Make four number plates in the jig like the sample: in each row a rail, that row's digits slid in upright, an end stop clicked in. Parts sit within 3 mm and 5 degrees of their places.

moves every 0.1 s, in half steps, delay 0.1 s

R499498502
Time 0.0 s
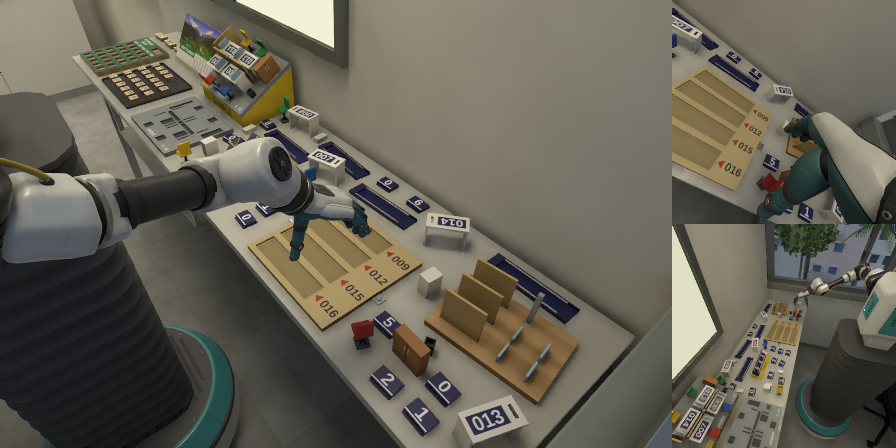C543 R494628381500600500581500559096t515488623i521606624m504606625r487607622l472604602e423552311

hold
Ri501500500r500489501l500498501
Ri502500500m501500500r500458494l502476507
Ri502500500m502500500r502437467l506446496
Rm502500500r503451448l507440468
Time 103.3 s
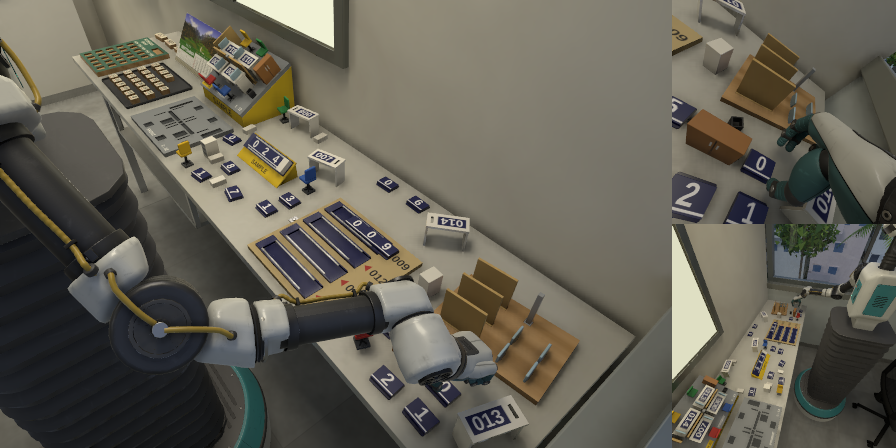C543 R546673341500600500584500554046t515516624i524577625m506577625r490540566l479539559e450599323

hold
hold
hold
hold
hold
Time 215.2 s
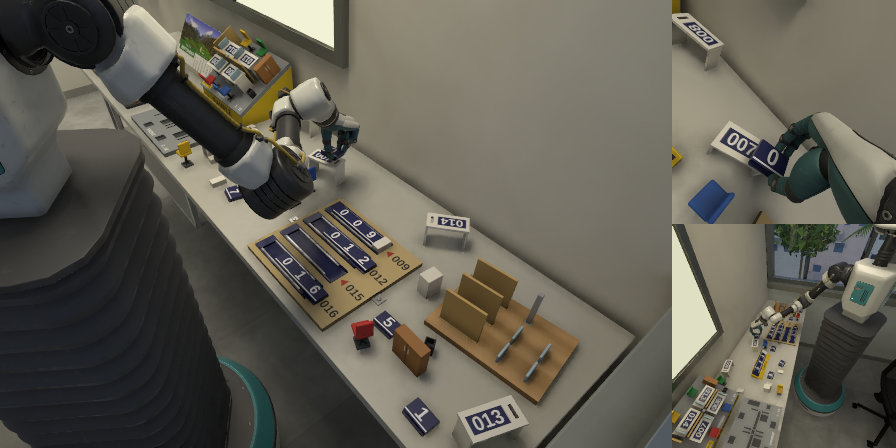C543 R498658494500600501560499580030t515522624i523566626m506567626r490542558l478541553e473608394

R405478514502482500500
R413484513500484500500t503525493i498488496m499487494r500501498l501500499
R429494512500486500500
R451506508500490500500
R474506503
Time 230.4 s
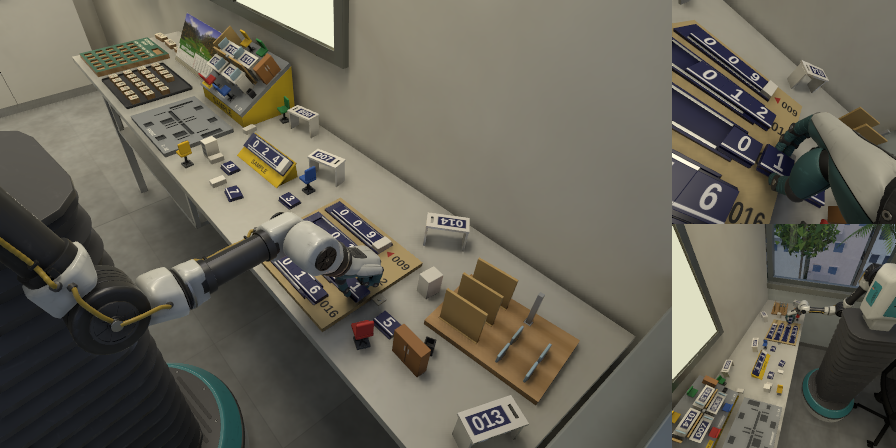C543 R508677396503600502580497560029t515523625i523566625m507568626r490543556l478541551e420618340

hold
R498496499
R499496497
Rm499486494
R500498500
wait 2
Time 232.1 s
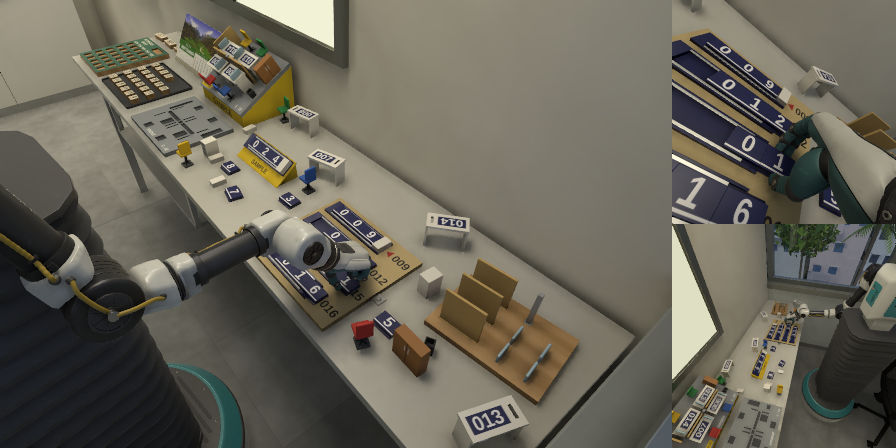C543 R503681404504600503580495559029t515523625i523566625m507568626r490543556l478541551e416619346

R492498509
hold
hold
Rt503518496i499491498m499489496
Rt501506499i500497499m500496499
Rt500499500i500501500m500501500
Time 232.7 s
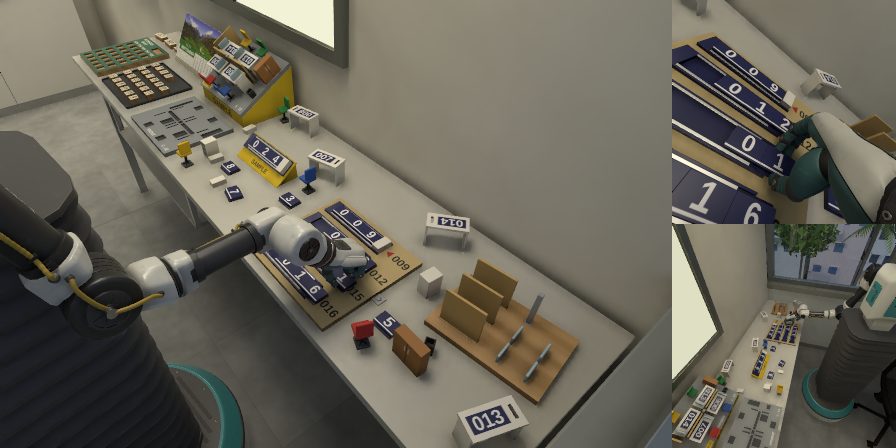C543 R502681405504600503580495559029t515523625i523567626m506568626r490543556l478541551e414620347

Rt500497500i500503500m500504500
Rt500495500i500505500m500506500
Rt500488500i500514500m500513500r500499502l500499502
Rt500487500m500510500r500498506l500498506
Rt500489499i500507499r500499505
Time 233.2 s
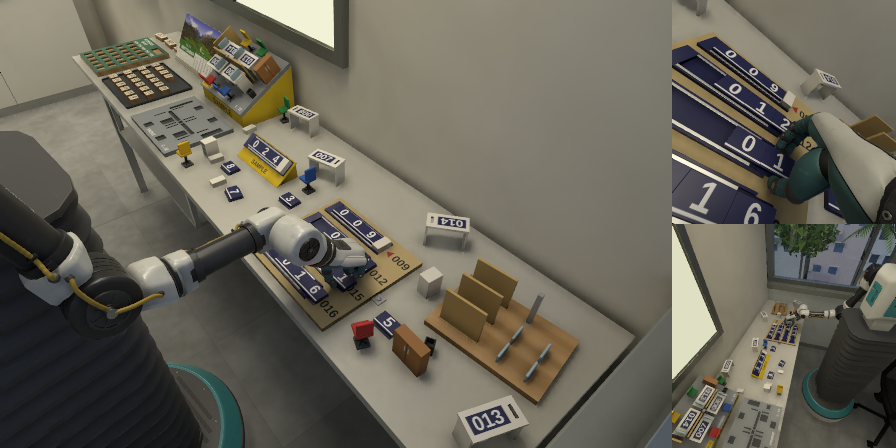C543 R502681405504600504580495559042t515517625i524574626m507575626r490543557l478541552e414620347

Rl500499503
Rr500500502l501500502
R500492500t501499500
R500472500t501501501i500500501m500499500r500500502l501500502
R502446497t500504501r500500502
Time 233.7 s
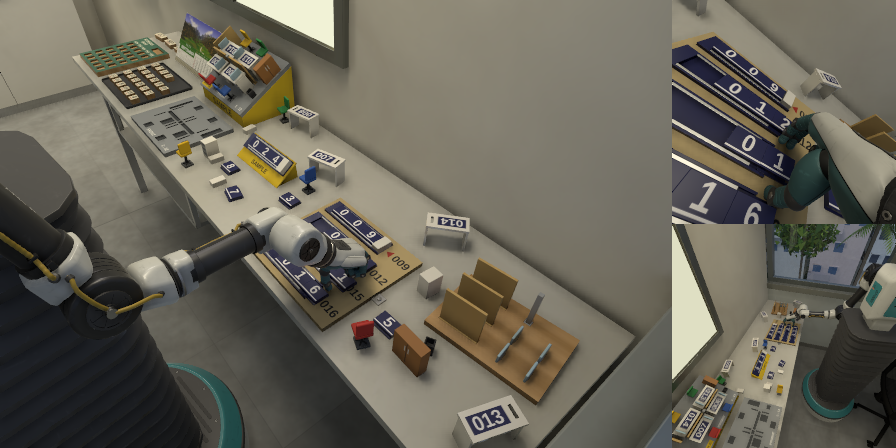C543 R502680405503600504580495559059t515507624i523581625m506581626r490541563l479539558e415620347

R509422489t500505500l500500501
R519410476499498502500t500504500r500499501
R534416457496496502500r500499501
R549436443
R562460429498498503500
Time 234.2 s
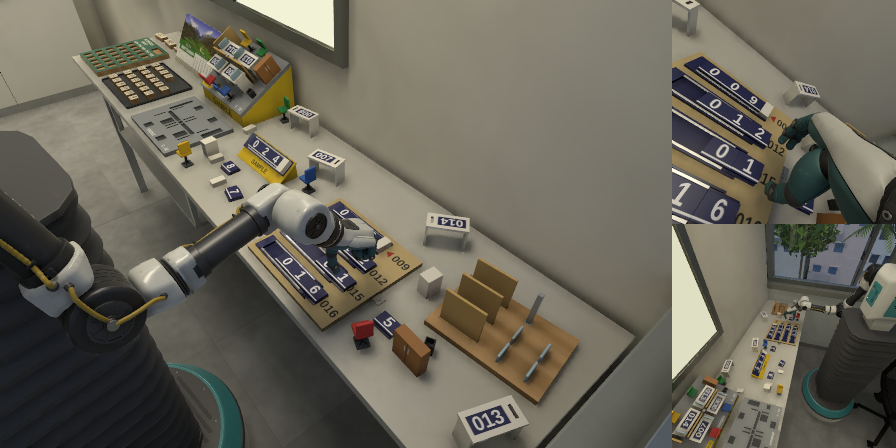C543 R506662400503600503580496560054t515512624i523581626m506581626r490541565l479539559e420618339

R565484424498496503500
R565502424496496502500
R558516432
R540528451499498502500
R523534469
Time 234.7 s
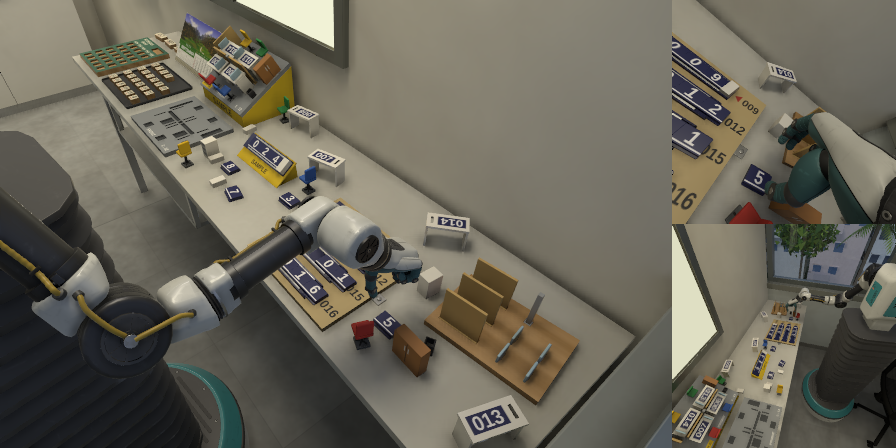C543 R524659380500600500578499563054t516512624i523581626m506581626r490540566l479539559e435609326

R509520489
hold
R497498501
hold
hold
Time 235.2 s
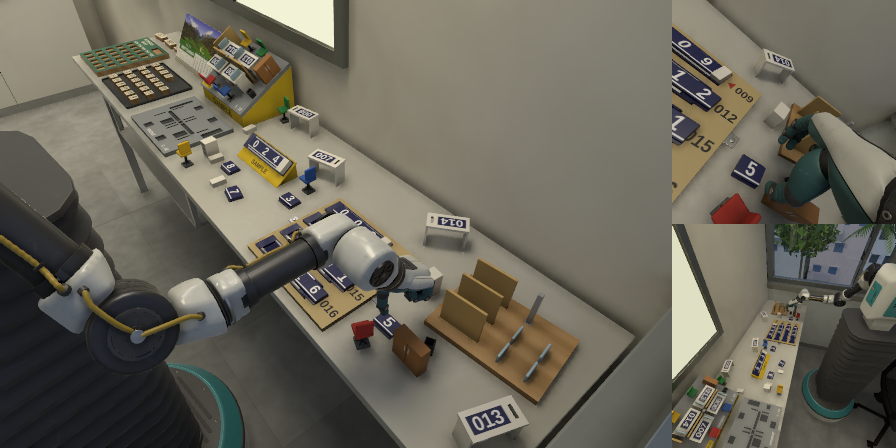C543 R527664376500600500578500563054t516512624i523581626m506581626r490540566l479539559e437607326

hold
R497530501
R496562502500502500500
R496568502
R499556502
R500544500
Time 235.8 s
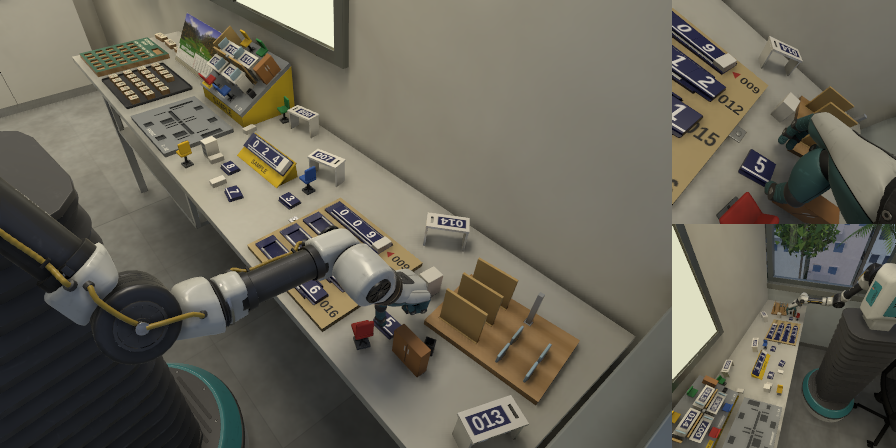C543 R527675376499600500578500563054t516512624i523581626m506581626r490540566l479539559e436609332

R499532502
R497520501
R497512501
R498504499
R496500500498500499500
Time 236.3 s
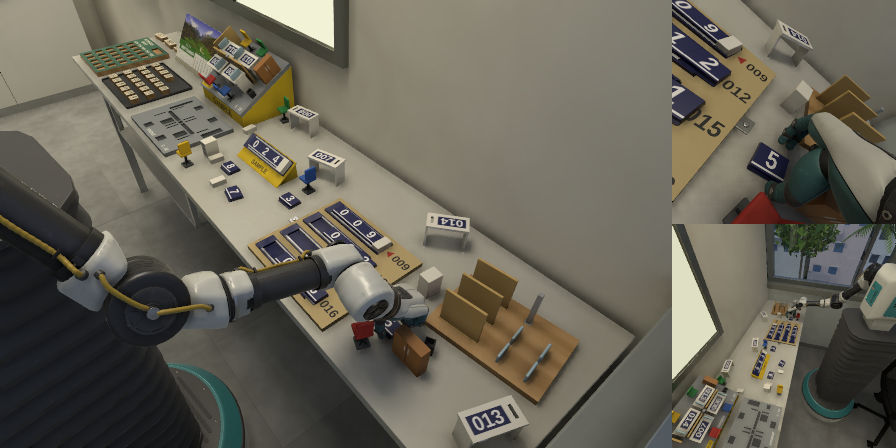C543 R527684376500600500578500562054t516512624i523581626m506580626r490540566l479539559e437609337

Rm500501500
hold
Rt499506500i500494500m500494500
Rt499512500i500488500m500488500
Rt500512500m500488500
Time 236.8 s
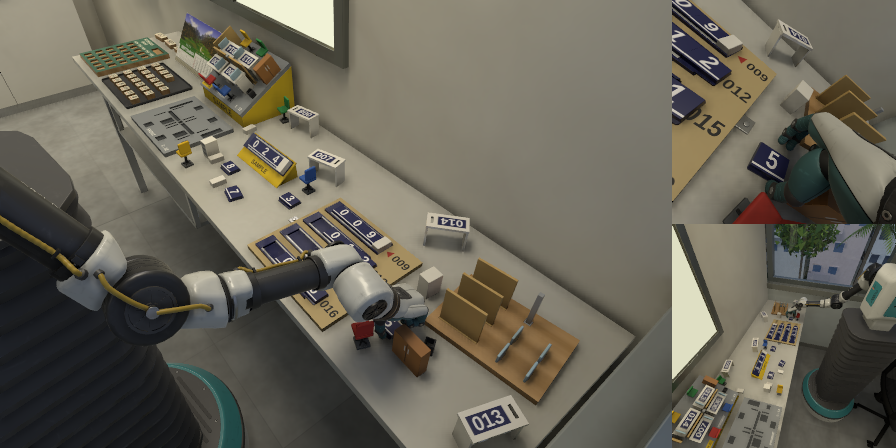C543 R527684376501600500578500562048t515515624i524579626m506577625r490540566l479539559e437609337

Rt500511500i500488500m500494500
Rt500498500m500499500
R498500499t501504499i500498499m500496499
R498498499t501507498i499498498m500495498r500500499l500500499
R497476498t501510498i499497499m500494499r500500498l500500498
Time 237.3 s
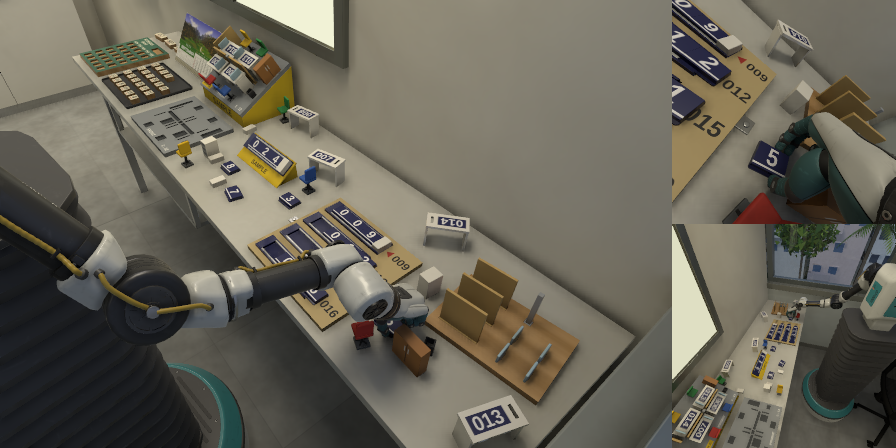C543 R527684377500600500578500562033t515521625i524568626m507569625r490540566l479539559e437609337

R497450498i500496500r500500497
R497420501t500509498i500495499m499494498l500501498
R495406504t500510498i500494498m499493497r500501498l500501498
R480408518501500498500t500512498i499494498r500501498l500501498
R462426538501502498500t501513498m500493498l501500498
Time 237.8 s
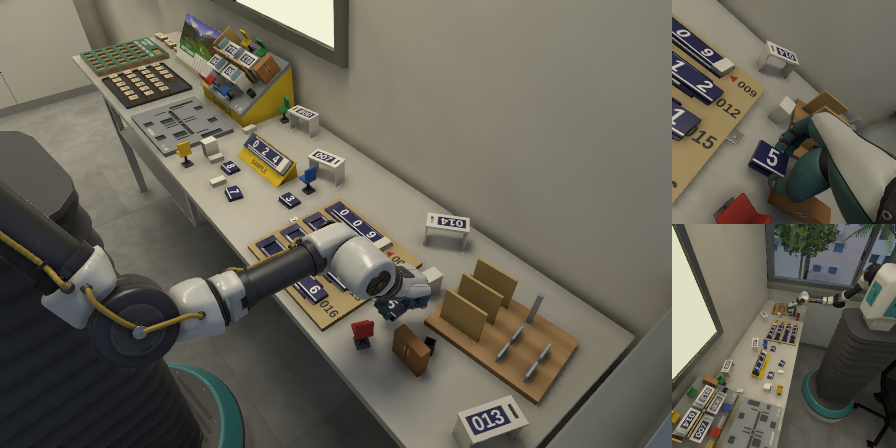C543 R526667377501600500578500562030t515522624i524567625m506568625r490541562l478540556e436609329

R443468555503502499500t501515497i499494499r499501498
R435504564504502498500t501516497m500492498l500500498
R448544553502502497500t501517496i499492498m500491497r500501498
R466568535
R483570518t501518496i499491498m499489496
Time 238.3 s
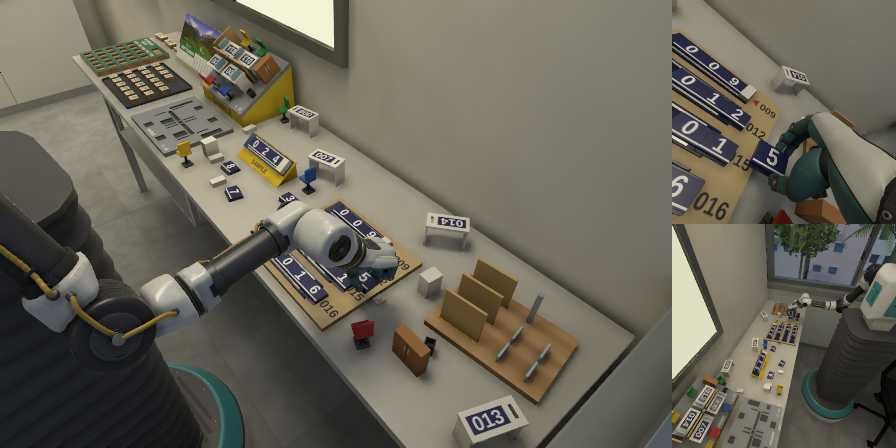C543 R513667390503600501579497561030t515523624i523567625m507568626r490542559l478540554e426615332

R492554507t502519495r500500499l500501499
R496528502t502520494i499490497m499488495r499500498
Rt502522494
hold
Rt502523494i499489497m500487495r500501499l501500499
R498498499501502498500
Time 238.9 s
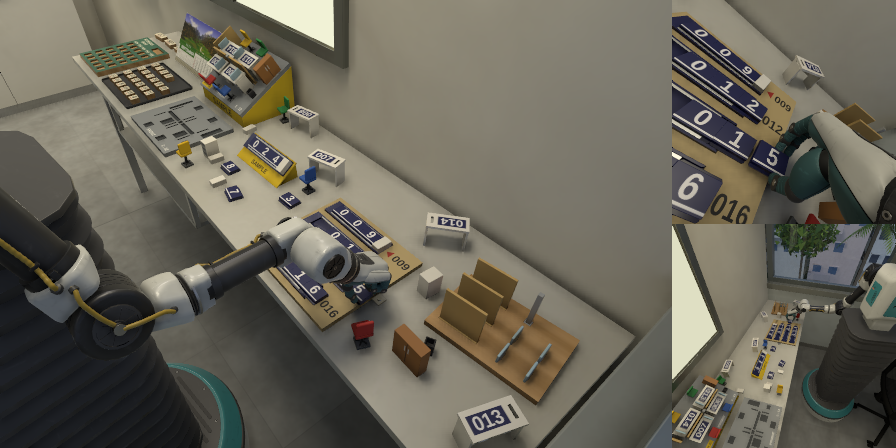C543 R512677392503600502579497561029t515523624i523566625m506568626r489542557l478541552e423617337

R500506500503504499500
R500514500504504498500
R501514503
R497510505500502500500
R488504514
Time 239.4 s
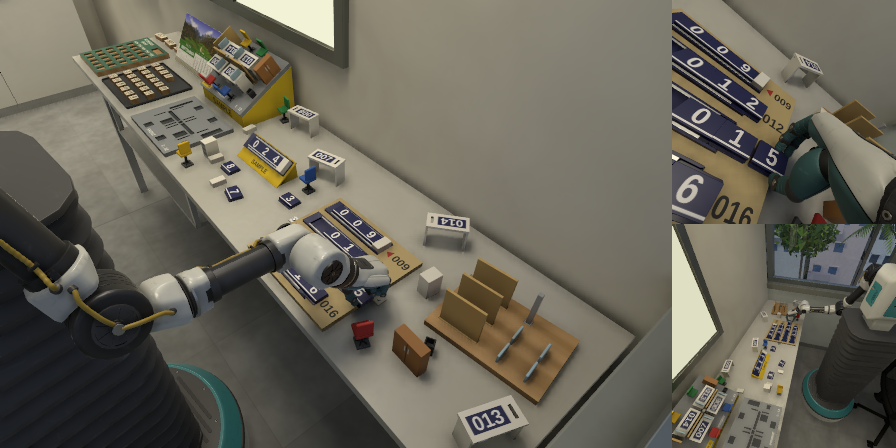C543 R512680392505600504580494559027t515524624i524565625m506566625r490543557l478541551e422617338

R478508522
R475508527
R472508528499500502500
R472508528
R474508529
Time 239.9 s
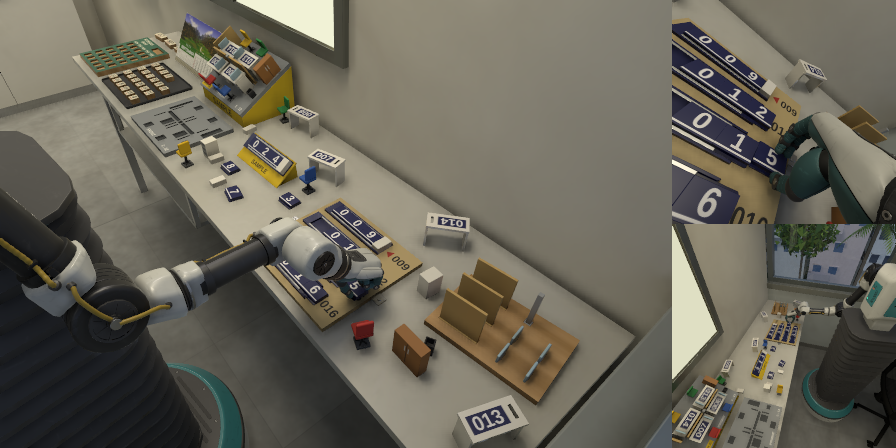C543 R509679397505600504581493558025t514525624i523563624m506566625r490543557l478541551e419618341

R474508529
R475508527
R477508524
R483508518t504522494i499494499r500500499l500501499
R490508510
